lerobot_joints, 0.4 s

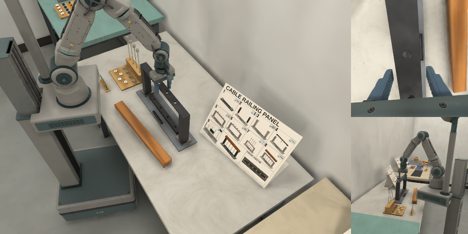R joints -4 26 -10 119 7 35 -122, 489 -32 213, 0 0 -100, -93 -36 0, 56. Torso joints 603. Base. Camera 368 -1032 1220, 11 62 -77, 98 -18 0
{"j1.pos": -4.1, "j2.pos": 25.7, "j3.pos": -9.9, "j4.pos": 119.4, "j5.pos": 7.3, "j6.pos": 35.4, "j7.pos": -121.6, "grip.pos": 51, "t1.pos": 603.4, "forward.pos": 0.0, "left.pos": 0.0, "turn_left.pos": 0.0}

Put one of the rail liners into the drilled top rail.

{"j1.pos": -4.6, "j2.pos": 22.6, "j3.pos": -10.4, "j4.pos": 118.6, "j5.pos": 6.1, "j6.pos": 39.2, "j7.pos": -120.6, "grip.pos": 51, "t1.pos": 603.4, "forward.pos": 0.0, "left.pos": 0.0, "turn_left.pos": 0.0}
